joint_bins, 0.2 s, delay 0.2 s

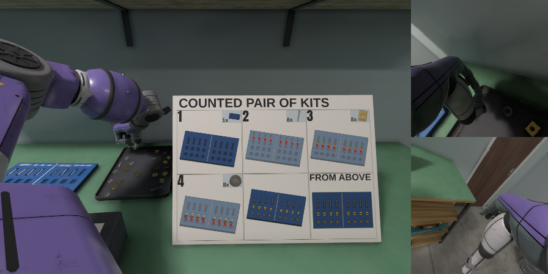R joints -52 63 134 130 106 -79 19, 332 -398 239, 17 0 -98, 98 0 17, 96, tips 15 -12 123, 21 106 124, 4 106 125, -13 107 122. L joints 2 114 4 79 71 -76 112, 430 679 26, -4 15 -99, 25 -95 -16, 0, tips 18 -39 106, 19 -52 108, 7 -44 65, -10 -41 58. Torso joints 257. Base. Head 45 27. Camera 195 65 369, 63 63 -45, 71 -71 0

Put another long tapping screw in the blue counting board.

128 128 128 128 128 128 128 255 128 128 128 128 128 128 128 128 128 128 128 128 185 133 68 153 119 159 111 0 128 128 128 128 128 128 128 128 128 128 128 128 128 128 128 128 128 128
